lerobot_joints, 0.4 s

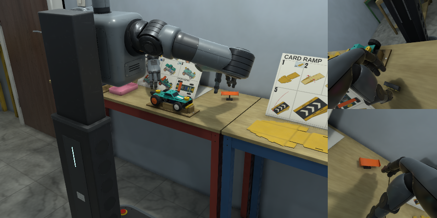R joints 28 74 -53 124 28 -65 78, 540 -250 115, -1 1 -100, 98 -18 -1, 96, tips 17 -12 122, 29 106 124, 6 107 124, -13 40 67. L joints 83 51 -121 71 -25 67 47, 505 164 64, -1 -2 -100, 69 72 -3, 46, tips 17 -16 123, 26 -78 125, 6 -78 125, -13 -41 67. Torso joints 693. Base. Camera -785 -938 673, 71 57 -41, 61 -79 -4
{"right_j1.pos": 28.1, "right_j2.pos": 73.6, "right_j3.pos": -52.7, "right_j4.pos": 124.0, "right_j5.pos": 28.3, "right_j6.pos": -64.8, "right_j7.pos": 77.9, "right_grip.pos": 100, "right_thumb_x.pos": 16.9, "right_thumb_y.pos": -12.0, "right_thumb_z.pos": 122.2, "right_index_x.pos": 29.0, "right_index_y.pos": 105.6, "right_index_z.pos": 123.6, "right_middle_x.pos": 5.6, "right_middle_y.pos": 106.8, "right_middle_z.pos": 124.3, "right_ring_x.pos": -13.1, "right_ring_y.pos": 40.0, "right_ring_z.pos": 66.6, "left_j1.pos": 83.1, "left_j2.pos": 51.3, "left_j3.pos": -121.0, "left_j4.pos": 70.6, "left_j5.pos": -24.6, "left_j6.pos": 67.4, "left_j7.pos": 47.2, "left_grip.pos": 48, "left_thumb_x.pos": 16.7, "left_thumb_y.pos": -15.5, "left_thumb_z.pos": 123.4, "left_index_x.pos": 26.4, "left_index_y.pos": -78.1, "left_index_z.pos": 124.6, "left_middle_x.pos": 5.6, "left_middle_y.pos": -78.0, "left_middle_z.pos": 124.7, "left_ring_x.pos": -13.1, "left_ring_y.pos": -40.5, "left_ring_z.pos": 66.8, "t1.pos": 692.9, "forward.pos": 0.0, "left.pos": 0.0, "turn_left.pos": 0.0}

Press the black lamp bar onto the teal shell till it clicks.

{"right_j1.pos": 40.1, "right_j2.pos": 50.3, "right_j3.pos": -57.5, "right_j4.pos": 102.2, "right_j5.pos": 24.4, "right_j6.pos": -87.1, "right_j7.pos": 97.3, "right_grip.pos": 100, "right_thumb_x.pos": 16.9, "right_thumb_y.pos": -12.5, "right_thumb_z.pos": 122.2, "right_index_x.pos": 29.3, "right_index_y.pos": 106.5, "right_index_z.pos": 123.4, "right_middle_x.pos": 5.6, "right_middle_y.pos": 107.2, "right_middle_z.pos": 124.2, "right_ring_x.pos": -13.2, "right_ring_y.pos": 40.0, "right_ring_z.pos": 66.7, "left_j1.pos": 81.8, "left_j2.pos": 64.4, "left_j3.pos": -120.5, "left_j4.pos": 87.3, "left_j5.pos": -18.2, "left_j6.pos": 43.7, "left_j7.pos": 65.2, "left_grip.pos": 48, "left_thumb_x.pos": 16.8, "left_thumb_y.pos": -15.3, "left_thumb_z.pos": 123.4, "left_index_x.pos": 26.8, "left_index_y.pos": -78.2, "left_index_z.pos": 124.5, "left_middle_x.pos": 5.6, "left_middle_y.pos": -78.1, "left_middle_z.pos": 124.7, "left_ring_x.pos": -13.2, "left_ring_y.pos": -40.5, "left_ring_z.pos": 66.9, "t1.pos": 691.9, "forward.pos": 0.0, "left.pos": 0.0, "turn_left.pos": 0.0}
